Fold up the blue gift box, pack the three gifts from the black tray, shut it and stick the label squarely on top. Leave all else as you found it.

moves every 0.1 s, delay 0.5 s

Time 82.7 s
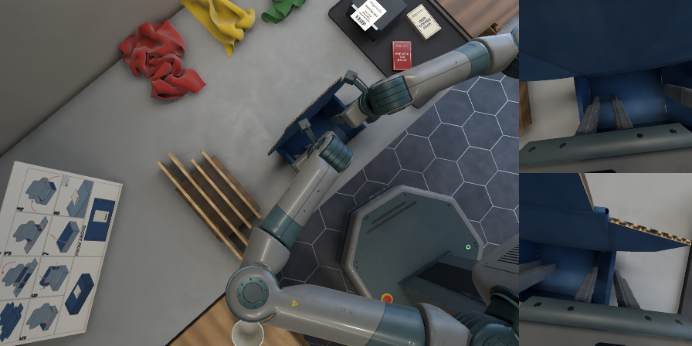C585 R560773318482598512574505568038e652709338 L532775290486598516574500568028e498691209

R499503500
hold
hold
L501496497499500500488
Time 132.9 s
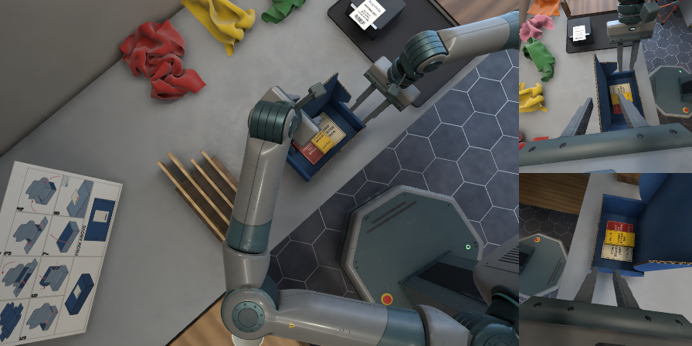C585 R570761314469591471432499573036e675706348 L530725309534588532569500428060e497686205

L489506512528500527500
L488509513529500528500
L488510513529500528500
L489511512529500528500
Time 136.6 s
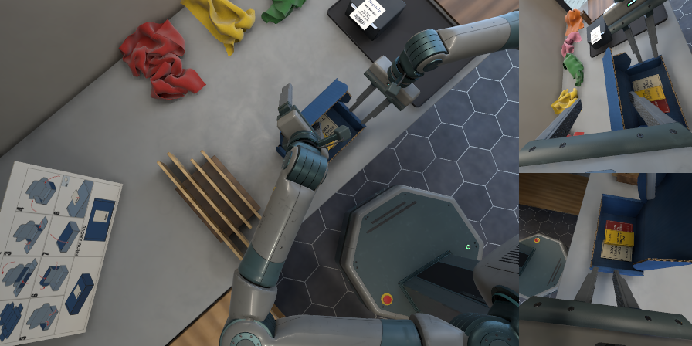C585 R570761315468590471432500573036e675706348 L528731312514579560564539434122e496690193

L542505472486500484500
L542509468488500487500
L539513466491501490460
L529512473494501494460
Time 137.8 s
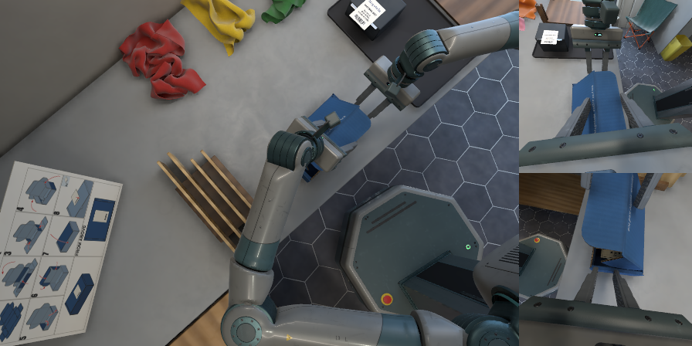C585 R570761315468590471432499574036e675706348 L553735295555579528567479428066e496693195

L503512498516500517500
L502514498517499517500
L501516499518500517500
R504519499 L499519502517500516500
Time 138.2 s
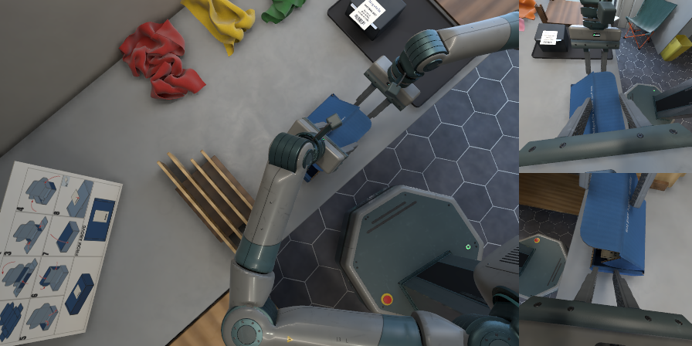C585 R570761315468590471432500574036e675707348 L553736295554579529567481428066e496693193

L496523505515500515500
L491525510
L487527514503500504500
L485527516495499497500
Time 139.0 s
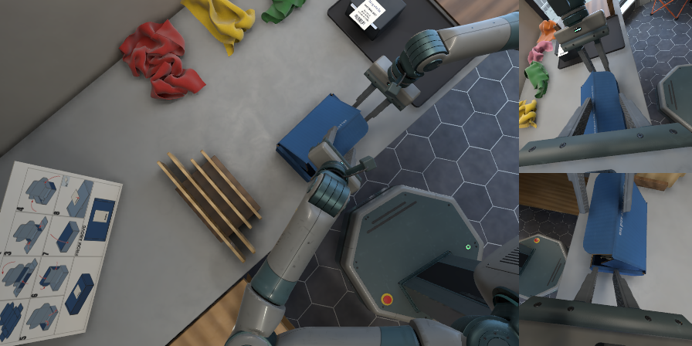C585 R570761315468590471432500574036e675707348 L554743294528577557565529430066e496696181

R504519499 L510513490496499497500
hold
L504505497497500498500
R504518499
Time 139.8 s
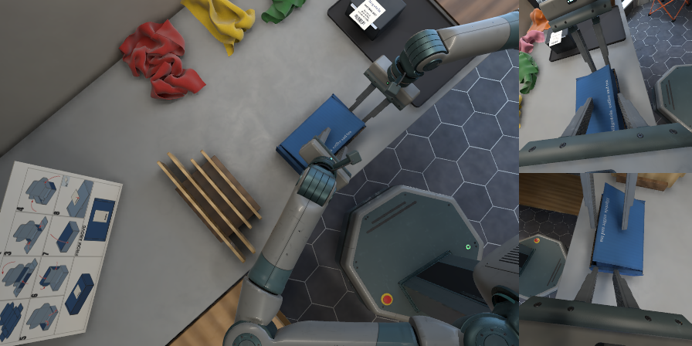C585 R570761315468590471432500574035e675707348 L552754296533579551567519428058e497699183

L501500500500500500503
hold
L500500501
L501500500499500499500
L503501496496500497500
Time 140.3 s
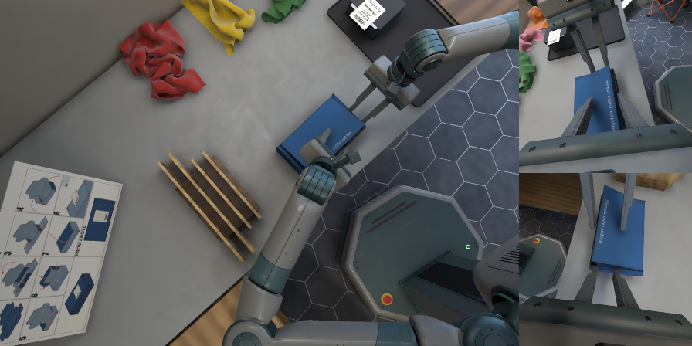C585 R570761315468590471432500573035e675707348 L553754295533580551568518428058e497699183

L507503492494501495500
L510508488491501493500
L512512488491501492500
L512515488492500492500
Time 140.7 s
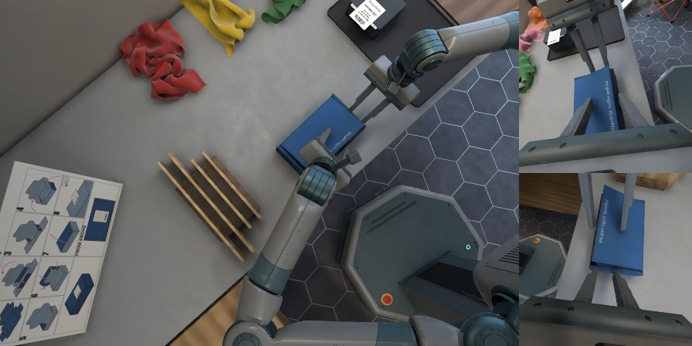C585 R570761315468590471432500573035e675707348 L553755295533580551568517428061e497699183

L511516490493500494500
L508512493
hold
hold
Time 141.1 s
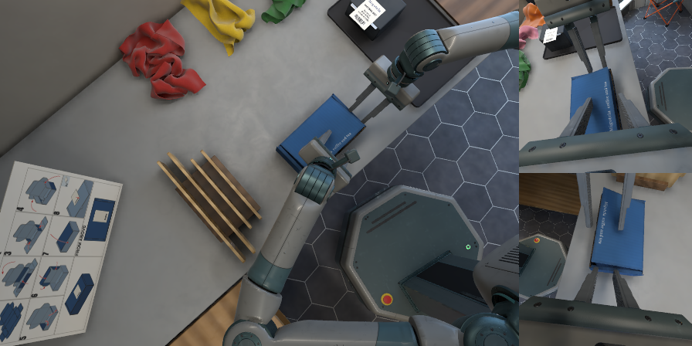C585 R570761315468590471432500573035e675707348 L554755294537580547568511427062e497699184

L503505498498500499497
R504515498 L502502498
R504509498e497497498 L503496498e500492503
R504500498e497488498 L502486498e500484503
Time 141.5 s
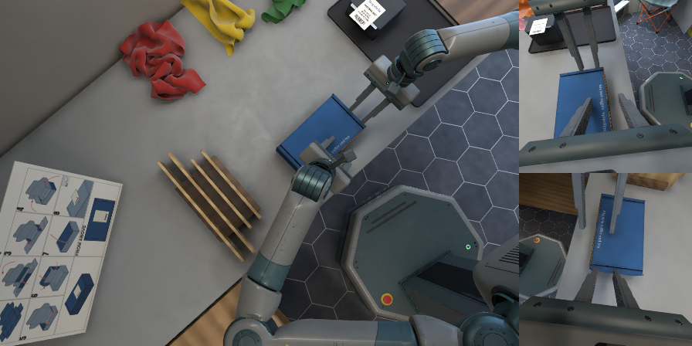C585 R570761315468590471432500573035e675706348 L557759290542581541568502427062e497701184

R504488498e497479498 L502475499e500475503
R504476498e497472499 L501465500e500470502
R502468499e497468499 L502465499e500469502
R502466499e498467500 L502467499e500469502
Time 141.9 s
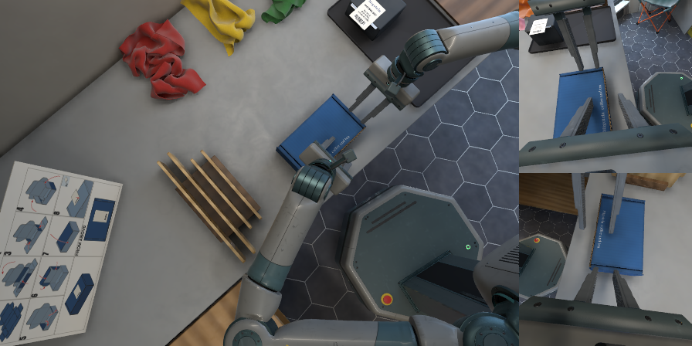C585 R570761315468590471432500573035e675707348 L557759290542581541568502427060e497701184

R501469500e498470499 L502469499e500471502
R501470500e498471499 L501470500e500471502
R501470500e499471499 L501470500e500471502
R502472500e499472499 L501472500e500472502
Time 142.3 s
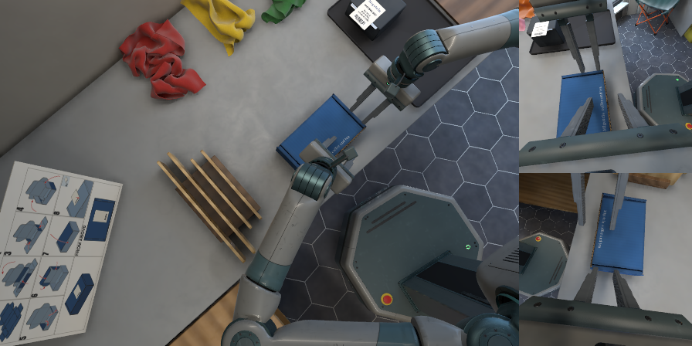C585 R570757314471592473432500573036e674699348 L557752290543581540568500427059e497692184

R502478499e499476499 L501478500e501475502
L501486500
R501494500
hold
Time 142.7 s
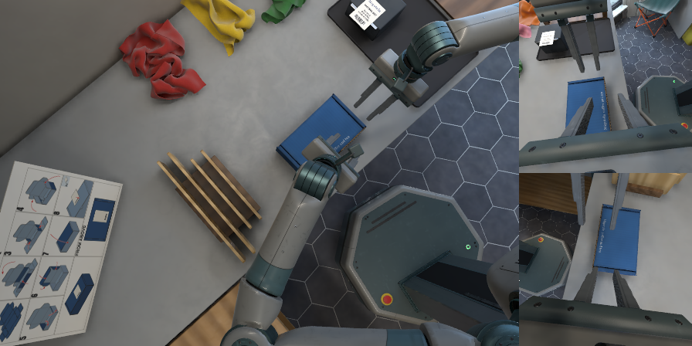C585 R570748314471592473432500573036e674691348 L557743290543581540568500427059e497685184

R501498500
hold
L502499499
hold
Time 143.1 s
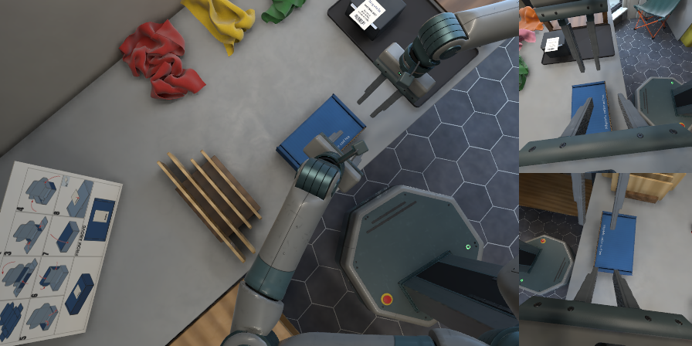C585 R571741314471592473432500573036e674683348 L557736290543581540568500427059e497676184

R501499503501502500500 L502500499500500500490
R498500522508514499500 L501504500
R495500544516528498500 L500508501500500500490
R494500561522539497500 L499512502
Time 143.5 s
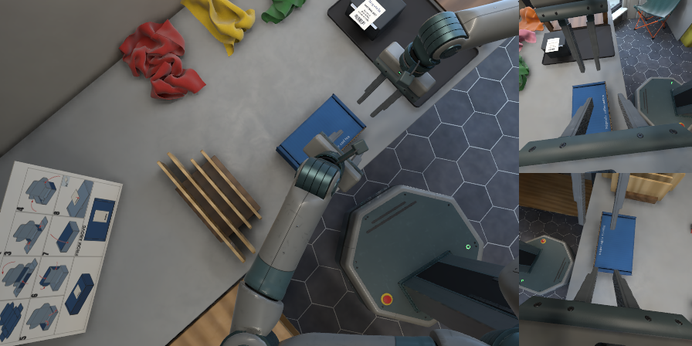C585 R571741314471592473432500573036e674683348 L557735290543581540568500427059e497676184

R494499569525544497497 L499514502500500500490
R494497572527546497500 L499515502
R496496573528547496500 L499514502501500500489
R497495573528547496500 L499514502
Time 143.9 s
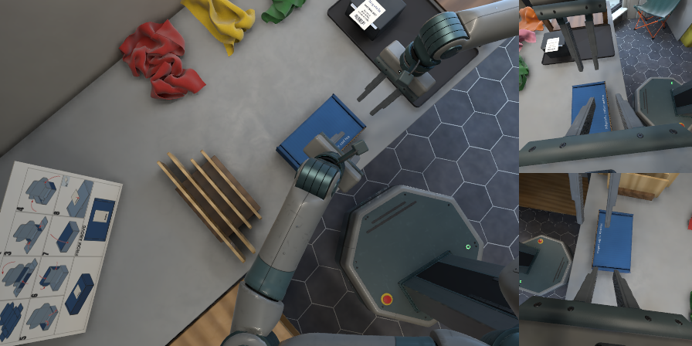C585 R570741320469594482441496580036e674681348 L557736290543581540568500427039e497677184

R499494572528547496500 L499515502500500500491
R500494571528547497500e444494472 L499515502
R501493568528547497500 L498514503500500500493
R501496561526543497500 L494512504
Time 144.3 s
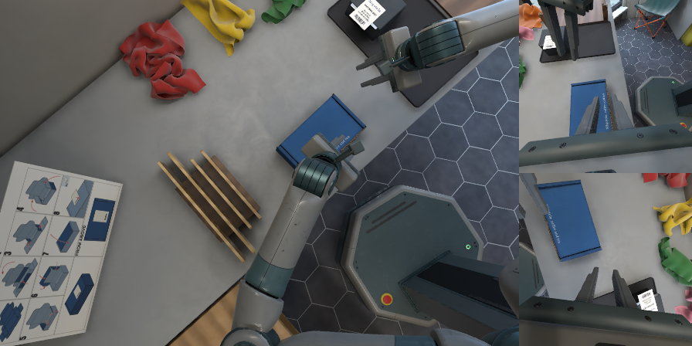C585 R568741341475594522483474595033e668676347 L556741291543581540568500427018e498679185

R502500550523538497500 L486510506
R501508531518528497500 L473505511
R501515515512519498500 L460500515
R500521503508511499500 L450496519
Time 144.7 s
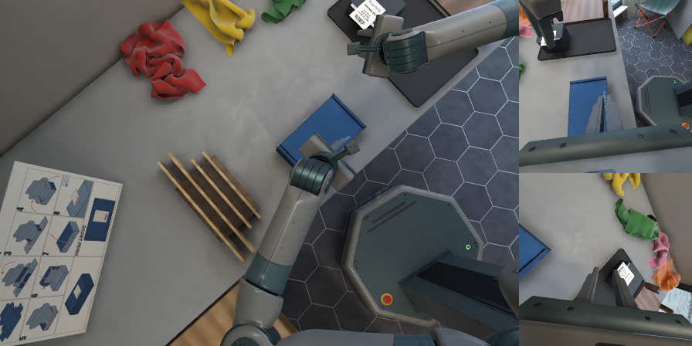C585 R567740361495586551522451584033e656674343 L556745292543581540568499427000e498681185

R499523498505507499500 L448494519
R499518497504504500500 L461495514
L478497508
R501504498501501500500
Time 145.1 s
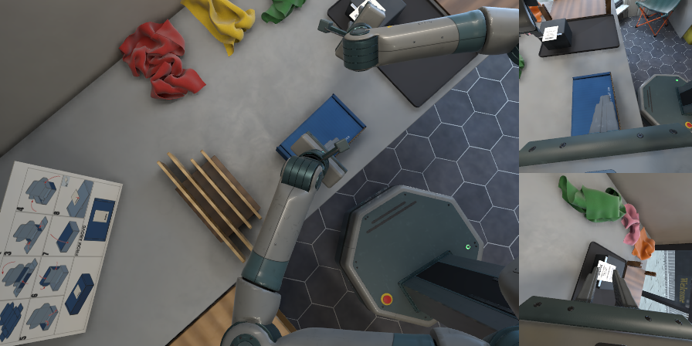C585 R567741376521572566548433557033e638675330 L550749294544581540568499427000e498682186

R502500499
hold
hold
R507510504
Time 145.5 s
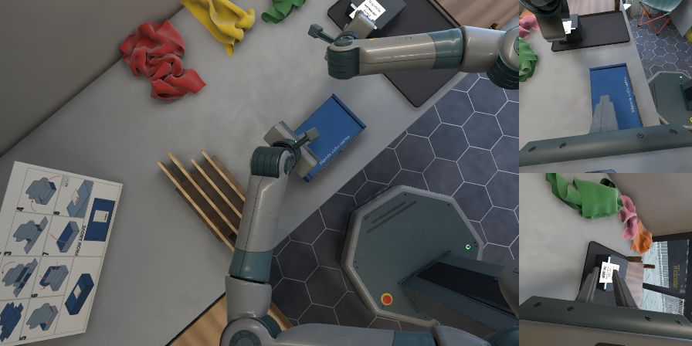C585 R566748376528567568552429549033e630681321 L535748300544581540568499427000e498681189

R513519509
R518521514
R519515515500499501491
R517505514
R514498510e508497511
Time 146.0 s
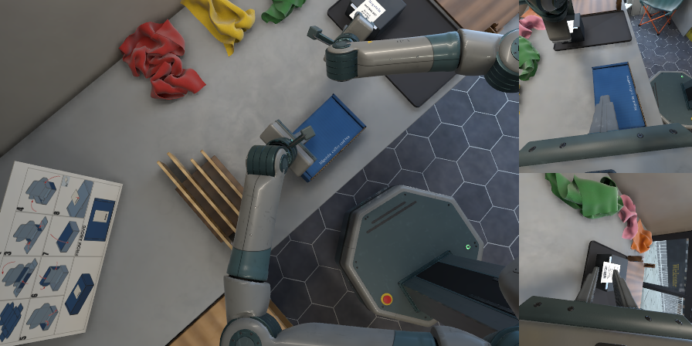C585 R566748376528567568552429548033e630682320 L534747300544581540568499427000e498681189

R510495507500500500500
hold
hold
R505499503500501500475
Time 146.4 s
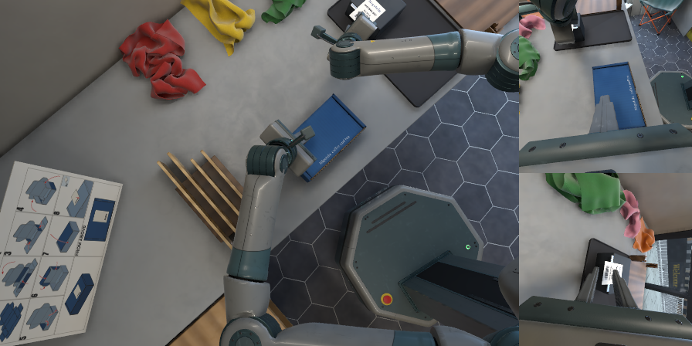C585 R571754380528567569552429548024e634685324 L534747300543581540568499427000e498681189

hold
hold
R502501500500500500500
R502502500 L501499500
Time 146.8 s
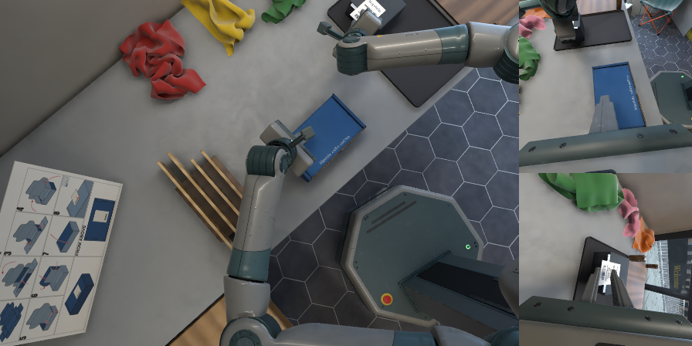C585 R572753382527568569552430549025e636684326 L534747300543581540568500427000e498681189

hold
hold
R503494501501500499500
R505486502502500497500
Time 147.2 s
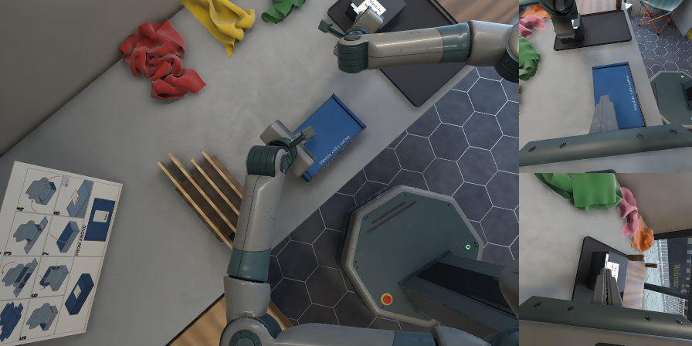C585 R573753383528568568552430548000e636683326 L534747300543581540568500427000e498681189

R506477504503500496500
R508470506504500496500
R508467505505500495500
R508464504506499495500
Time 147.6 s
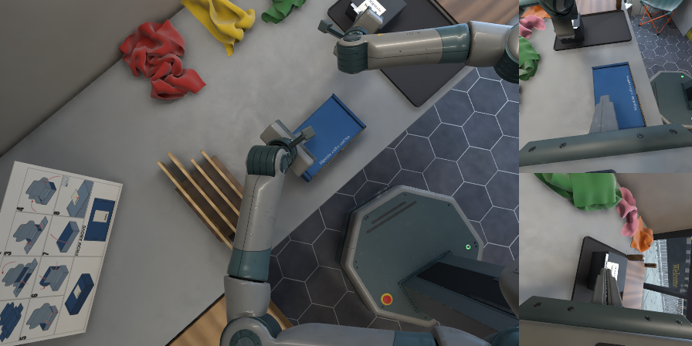C585 R573753383528567569552429548000e636683326 L534747300543581540568500427000e498681189

R505464497506496494500
R502466489505492495500
R496475472503484496500e513483515
R491485456501476498500e520485519
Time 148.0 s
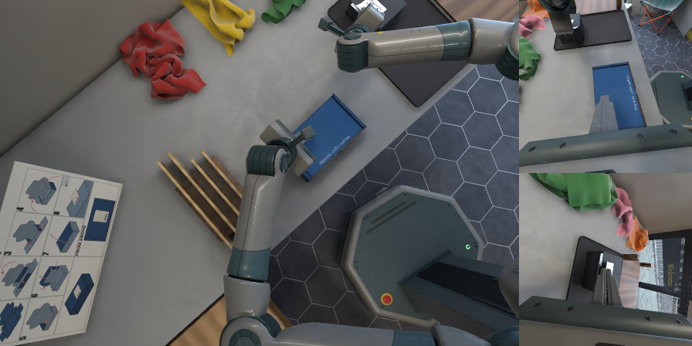C585 R574748384530564570549426546000e636681327 L534747300543581540568499427000e498681189

R486492442500469499500e521487519
R484497433499465499500e521489517
R482499428498463500500e516491513
R481500424497462500500
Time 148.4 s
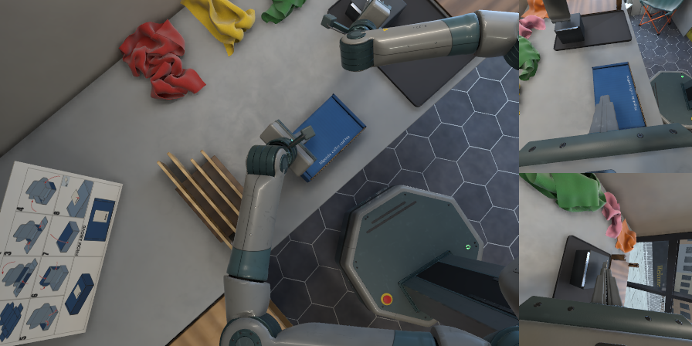C585 R575736383530558576542421544000e639675331 L534747300544581540568499427000e498681189

R481502423497462500500
R480504422497461500500
R480507422498460500500e504495503
R479509421498459500500
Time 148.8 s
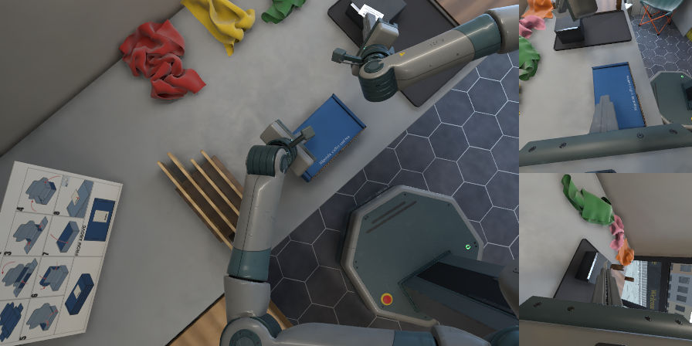C585 R571733366505557582525420554000e646670337 L534747300544581540568499427000e498681189

R479511419498459500500
R479513418497458500500
R479513418497458500500e501498501
R481513419497458500500
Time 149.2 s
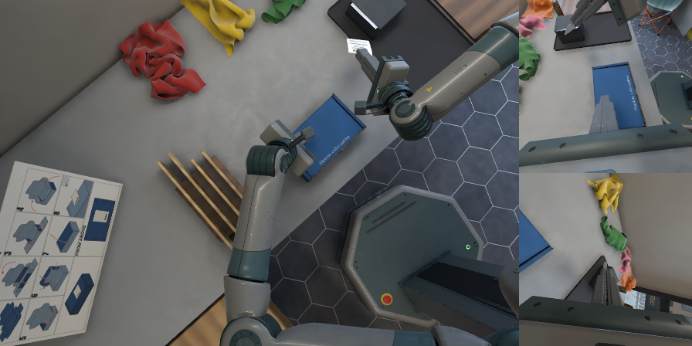C585 R564734343472559576501421561000e649669339 L534747300543581540568500427000e498681189

R486509436498467500500
R492505460
R497502481
hold
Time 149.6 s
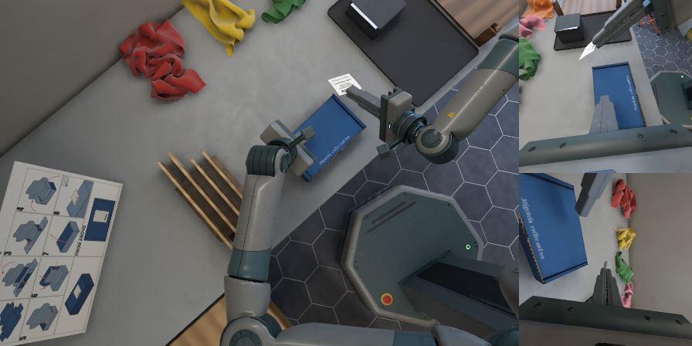C585 R558737321446560559478422558000e649668339 L534747300543581540568499427000e498681189

R501500497
hold
hold
R500507500
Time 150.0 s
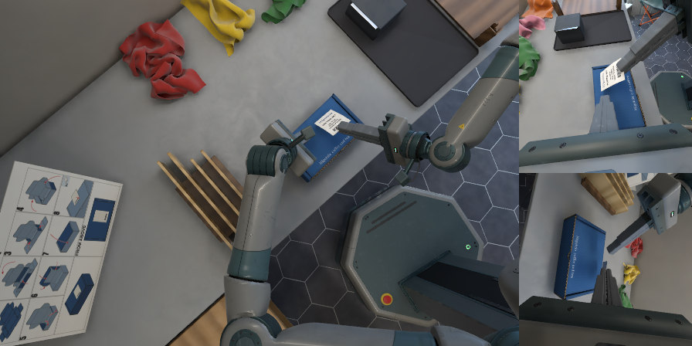C585 R552741300428561534457423547000e649667339 L534747300543581540568500427000e498682189

R499518502500501500500
R499524501 L503500502e500498504
R500523501 L505501504
R503518498 L511502511500500501500
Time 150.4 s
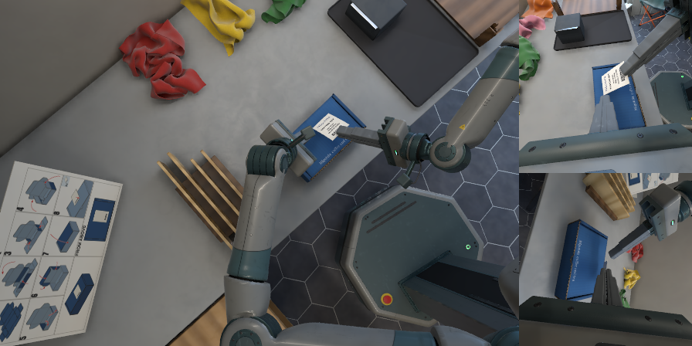C585 R552741299428561532456423547000e649668339 L534747300543581540568500427000e498682189

R505515497 L518504517
R506513495 L522507520
R506512495 L522511520
R505512495e499508498 L520514518
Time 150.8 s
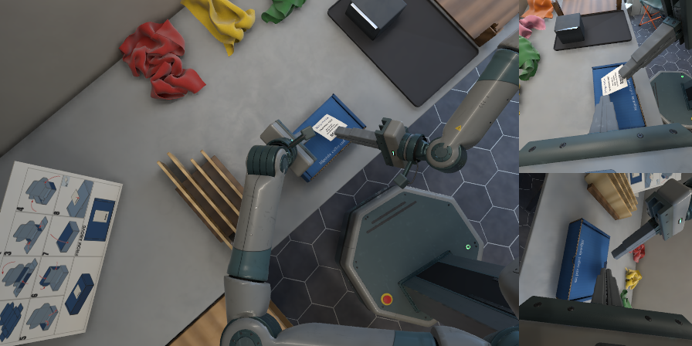C585 R552745300428561532456423547000e649671339 L534747300543581540568500427000e498681189

R504512496 L518517515
R503509497 L514517511
R503506498 L510517507501501500500
R502503499 L506516503
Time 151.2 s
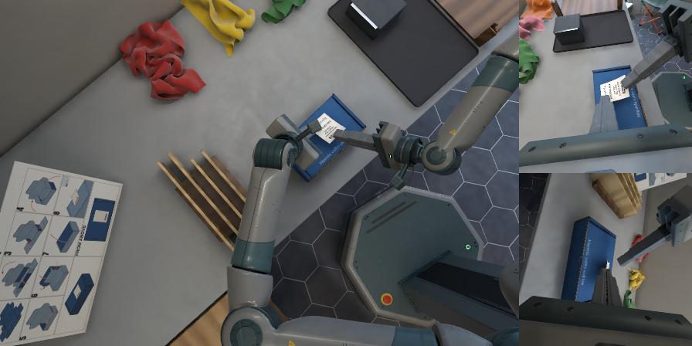C585 R553751299428561533456423547000e649677338 L539749305543581540568500427000e499683196

L503515501
L502511500
L502506500
hold
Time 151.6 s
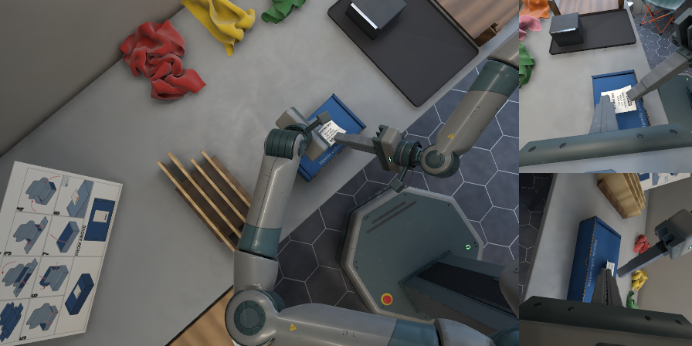C585 R553755298428561533456423547000e649679337 L544754309543581540568500427000e500686200

hold
R502500499500500500522
hold
hold
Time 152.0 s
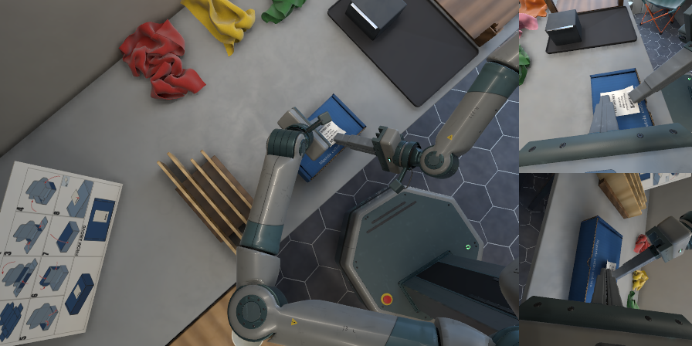C585 R553755298428561533457423547000e649679337 L545758310543581540567500426000e501689201

R501499500
R504498498
R511496492
R519493487
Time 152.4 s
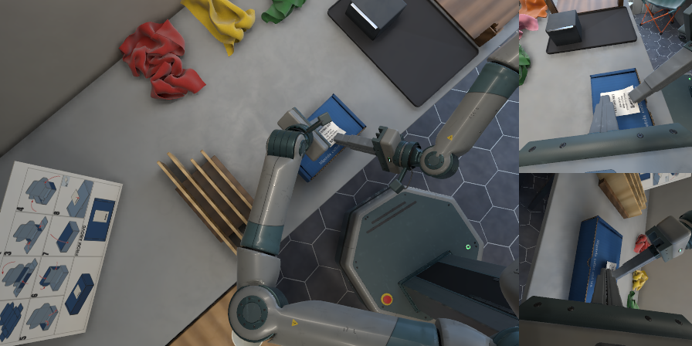C585 R554756298428561533457423547000e649680337 L545758310543580540567501426000e501689201

R525491483
R527490483e503500502 L502503500
R527489486e503497503 L502500500
R527488491 L504498498
